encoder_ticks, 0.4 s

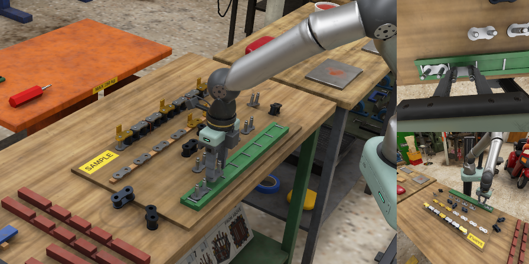R joints -38 42 -43 105 37 49 14, 542 53 68, -1 0 -100, -61 -79 0, 41. Torso joints 543. Camera 727 1237 887, -10 -85 -52, -99 7 8
1616,2521,1560,3247,2472,2601,2202,41,543

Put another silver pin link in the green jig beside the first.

1621,2528,1568,3250,2480,2590,2199,31,543
